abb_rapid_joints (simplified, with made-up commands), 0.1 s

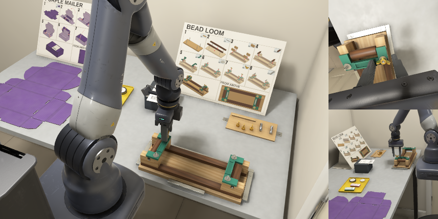R joints 16 28 117 0 35 -110, 356 -86 94, -1 0 -100, 100 7 -1, 39. Torso joints 539. Base. Camera -317 -341 789, 72 28 -64, 38 -92 2
MoveAbsJ [16.2,27.6,117.5,-0.2,35.5,-110.2], v10, fine, tool0;
g_MoveTo 39.3;
Set_torso [538.6];
Set_base [0.0,0.0,0.0];

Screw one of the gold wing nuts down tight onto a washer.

MoveAbsJ [16.3,27.4,117.9,-0.1,34.8,-139.9], v20, fine, tool0;
Set_base [0.1,0.1,0.0];
